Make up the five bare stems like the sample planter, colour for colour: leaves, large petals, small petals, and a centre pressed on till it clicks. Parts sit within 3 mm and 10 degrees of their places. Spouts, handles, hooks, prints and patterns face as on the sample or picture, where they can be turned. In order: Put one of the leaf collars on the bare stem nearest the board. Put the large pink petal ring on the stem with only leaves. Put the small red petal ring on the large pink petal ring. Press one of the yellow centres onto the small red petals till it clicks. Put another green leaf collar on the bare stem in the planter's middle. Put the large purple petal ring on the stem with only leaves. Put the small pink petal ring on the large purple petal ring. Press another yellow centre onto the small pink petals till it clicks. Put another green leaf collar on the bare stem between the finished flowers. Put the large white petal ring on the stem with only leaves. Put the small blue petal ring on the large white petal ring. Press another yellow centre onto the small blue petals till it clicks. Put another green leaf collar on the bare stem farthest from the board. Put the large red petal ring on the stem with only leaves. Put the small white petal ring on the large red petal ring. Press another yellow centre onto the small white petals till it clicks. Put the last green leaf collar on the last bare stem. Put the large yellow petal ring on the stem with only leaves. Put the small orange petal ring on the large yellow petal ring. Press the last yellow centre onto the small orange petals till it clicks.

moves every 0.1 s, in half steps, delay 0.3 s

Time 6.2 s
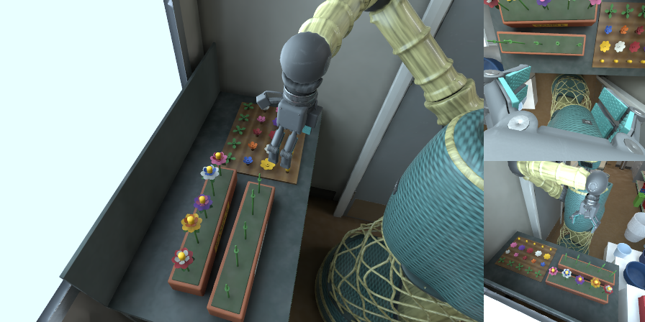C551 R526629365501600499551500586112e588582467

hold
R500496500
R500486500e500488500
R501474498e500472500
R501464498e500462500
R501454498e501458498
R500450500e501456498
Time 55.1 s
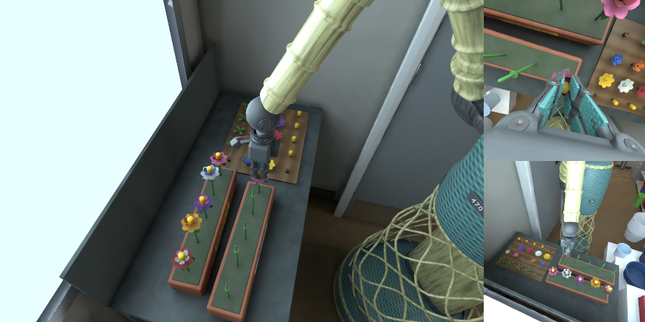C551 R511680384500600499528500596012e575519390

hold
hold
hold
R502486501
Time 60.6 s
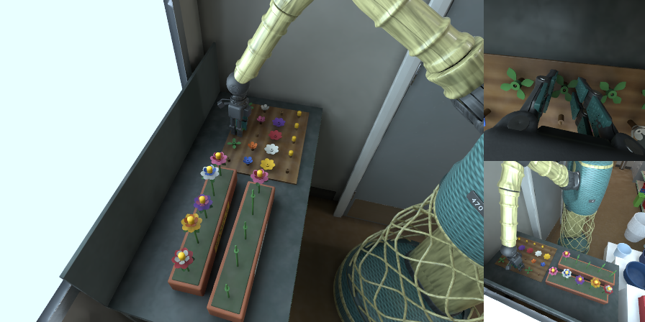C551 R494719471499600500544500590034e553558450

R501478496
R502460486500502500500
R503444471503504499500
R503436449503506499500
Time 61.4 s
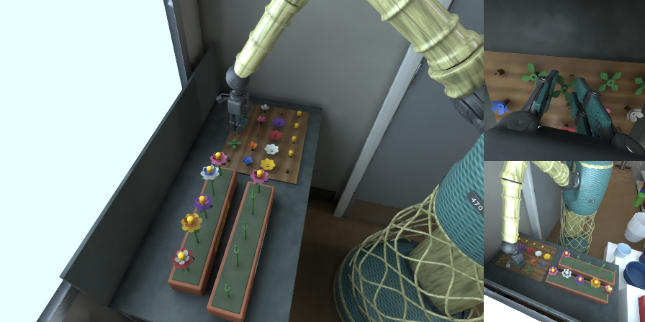C551 R494706462499600501547500588032e557545439

R506448406501512498500
R507450404501514498500
R504452401498516499500
R504454401498516499500
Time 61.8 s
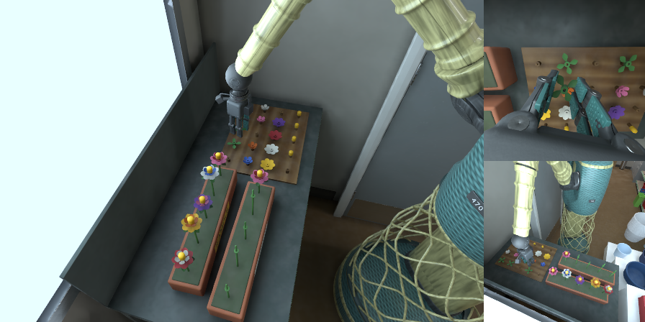C551 R495695445499600500554500584032e560536427

R505456403498514499500
R506458401500514500500
R504458399500516500500
R505460397498516499500e530478430
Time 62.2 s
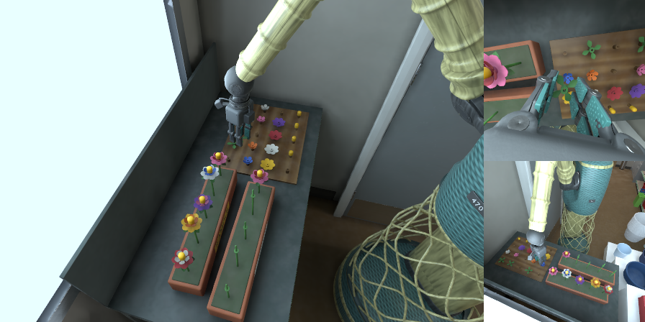C551 R496684424500600501563500577032e564528407

R504462399498516499500
R506466401498514499500
R504468399498514499500
R505468395500514500500
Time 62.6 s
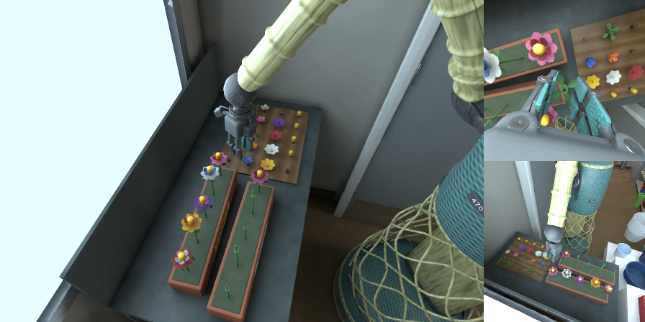C551 R496675402500600501572500569032e571522389

R505472395500514500500
R506478399498512499500
R503484403497512501500
R503492415497510501500
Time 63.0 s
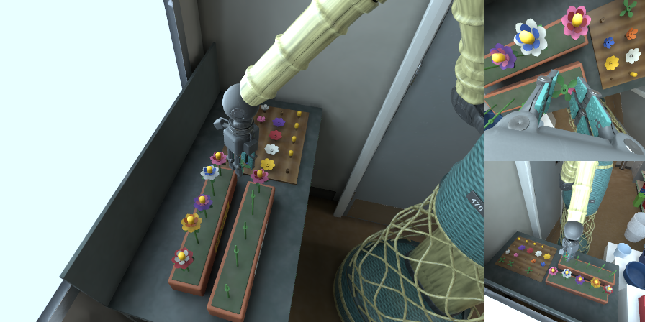C551 R497668379500600501579500561032e578519371

R504502426498508499500
R503512438500506500500e499512477
R501522450500506500500e489510495
R501532465
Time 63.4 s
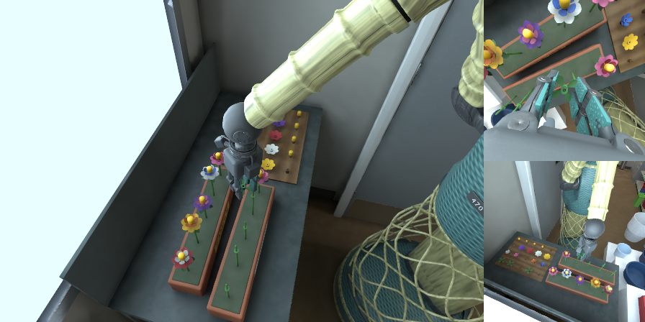C551 R498664356499600500585500553032e584521354

R501538475498504499500
R500534485
R500524494
R500512500
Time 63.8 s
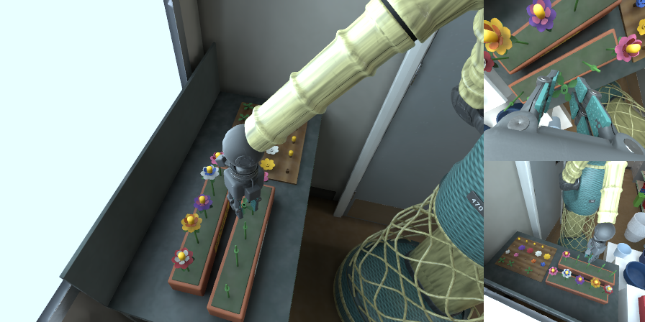C551 R499669347500600501587500550032e582523352

hold
hold
hold
R501504496
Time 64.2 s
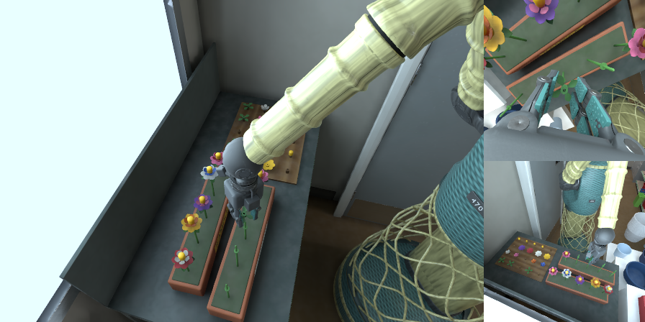C551 R499674345500600500587500549032e579526350

R502506492
R505510491
R505512491
R502516494
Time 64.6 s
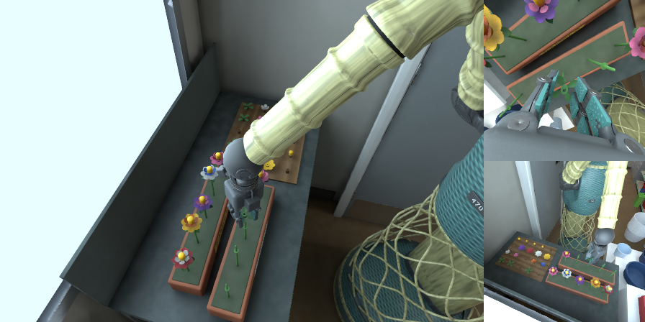C551 R499675345500600500587500549032e579526350

R501518498
R501520498
R500520500
R500514500
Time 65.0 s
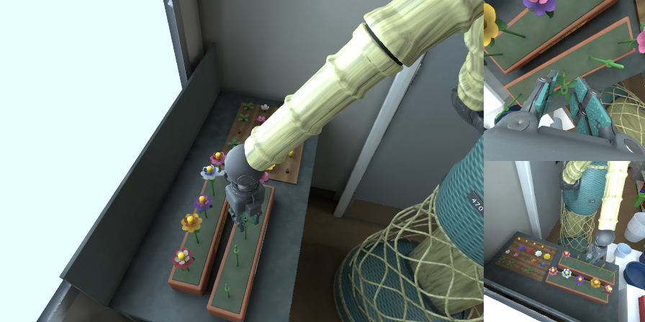C551 R499678343500600500587500549032e578528349

hold
hold
hold
R500508500
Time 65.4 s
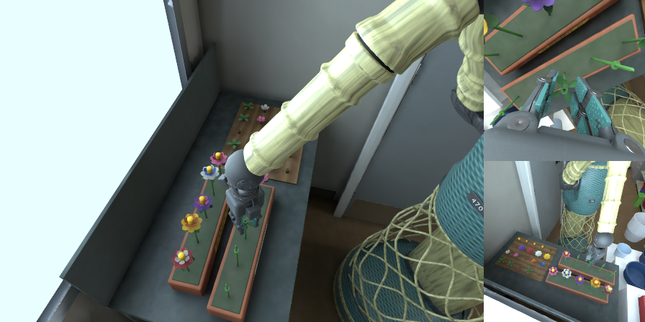C551 R499682343500600500587500549032e576530349

R500516500
R500524500
R500526500
R500522500
R500516500499498502510
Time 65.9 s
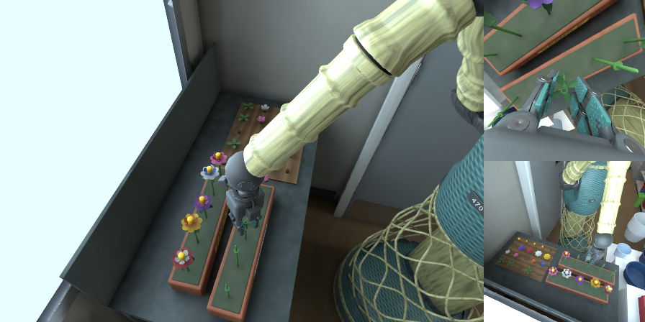C551 R499684343500600500587500549032e574532348

R500508500500498500507
R500502500500500500500
hold
R501500498500500500515
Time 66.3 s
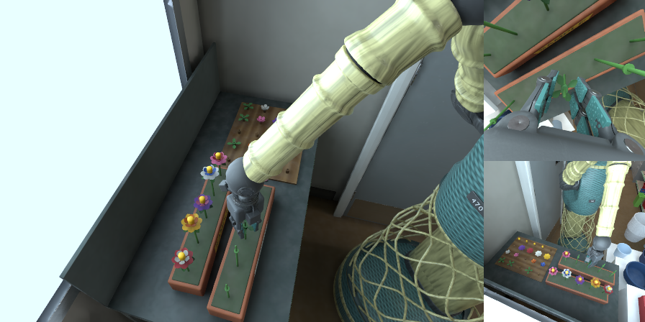C551 R499688343500600500587500549035e572533348

hold
hold
R500498500
hold
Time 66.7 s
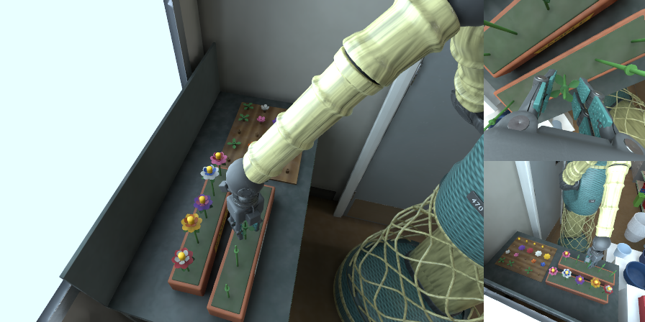C551 R499689343500600500587500549039e572534348

hold
hold
hold
hold
hold
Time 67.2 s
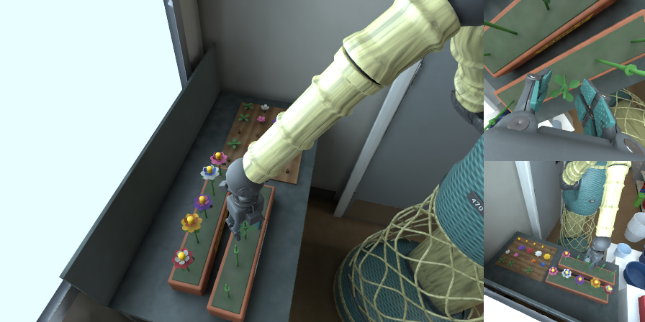C551 R499688343500600500587500549054e572534348

R502502501
hold
R500500500
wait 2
R502486501
R501466503
R504438508
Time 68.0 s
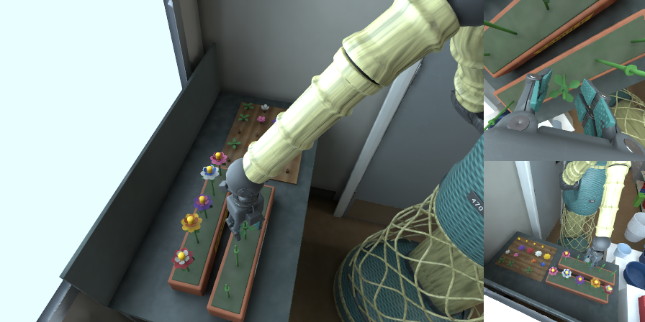C551 R499689343500600500587500549054e572534348

R507420517500500500511
R510416536
R514426557
R520448577
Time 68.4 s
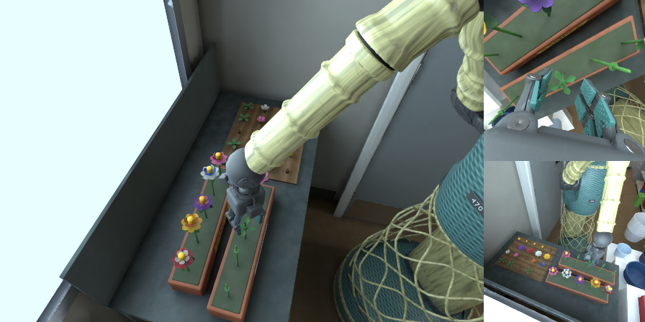C551 R500679344500600500587500549054e576529349

R525472594
R527494603
R527510603
R525520602503498499500
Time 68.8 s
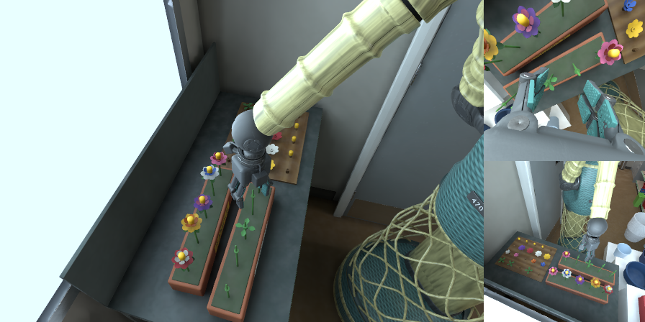C551 R504665358499600500587501549065e585519358

R525524600
R525530600
R526532598
R526534598
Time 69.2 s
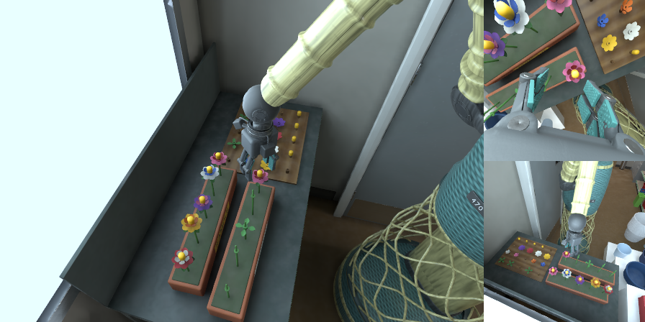C551 R509667381500600500586500550065e585514372

R526536598500498500500
R524538598
R525538596
R525538594
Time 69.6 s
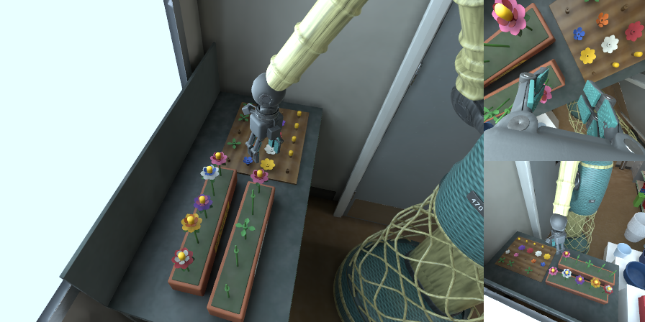C551 R515675403500600500586500550065e580515388

R525538594
R527540596502498501500
R526540598
R525540596
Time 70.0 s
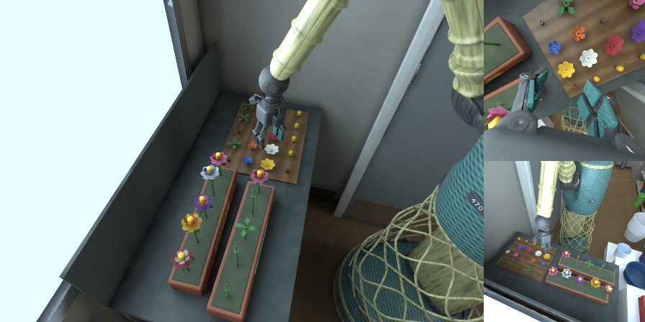C551 R521683424500600499586501551065e576518406

R525540596
R523540593
R525542594
R524540591e499534577
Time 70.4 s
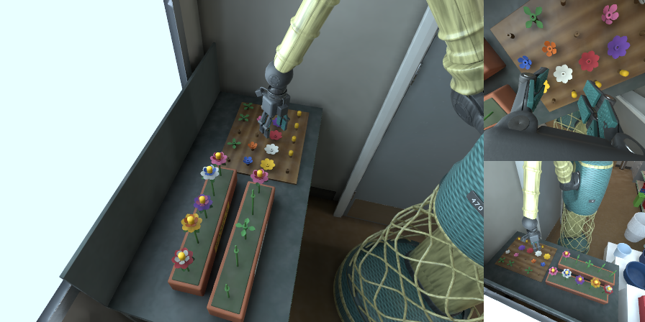C551 R527692446500600499585501552065e573523424

R521538582503498499500e501532571
R518534570e501532559
R516530557e500528546
R513526546e499524537
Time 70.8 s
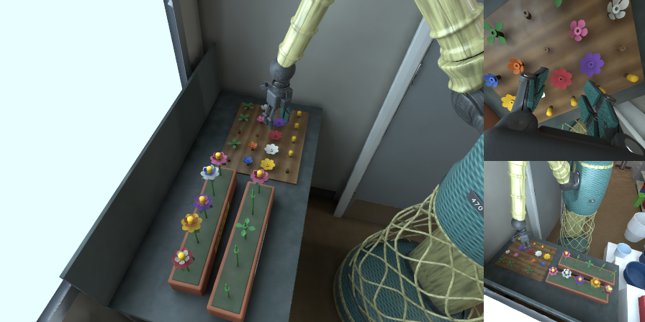C551 R532702466500600499585501552065e572531442

R510524535e496522528
R506522521e494520519
R503516511e495514511
R501508503e494508505
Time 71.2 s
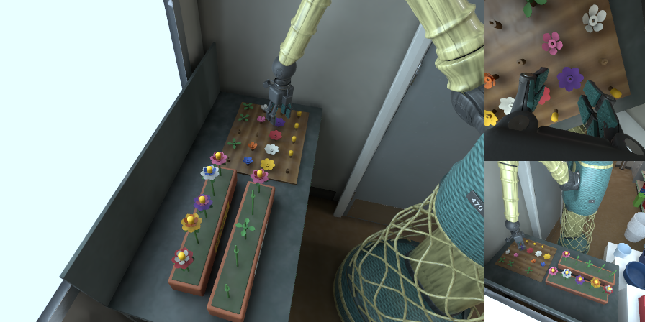C551 R535708478500600500585500553065e573537455

Re497502501
hold
hold
hold
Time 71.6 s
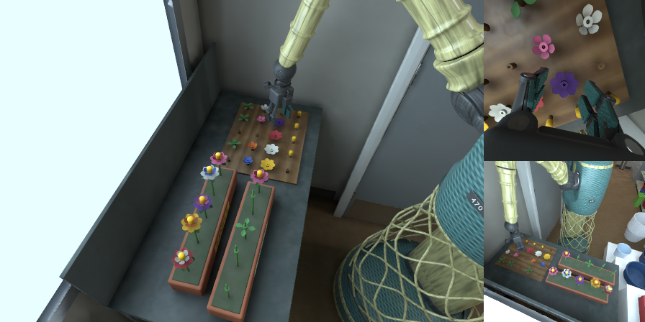C551 R536712481500600500585500553065e572540458

R503512499
R504526495
R503528497
R501520498
R501510498
